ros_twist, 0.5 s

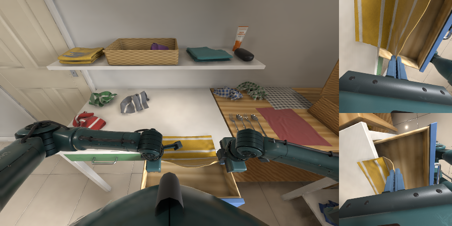R 343 -220 914, 22 0 -98, -98 0 -22, 2. L 346 54 910, 22 1 -98, -98 -1 -22, 2. Base. Head 0 43. Camera 112 0 1404, 73 0 -68, 0 -100 0

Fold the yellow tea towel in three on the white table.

right_twist: {linear: {x: 0.091, y: 0.000, z: 0.029}, angular: {x: 0.00, y: 0.22, z: -0.01}}
right_gripper: {position: 0.000}
left_twist: {linear: {x: 0.086, y: 0.000, z: 0.028}, angular: {x: -0.01, y: 0.22, z: 0.01}}
left_gripper: {position: 0.000}
cmd_vel: {linear: {x: 0.000, y: 0.000}, angular: {z: 0.000}}
head: {pan: 0.00, tilt: 0.00}
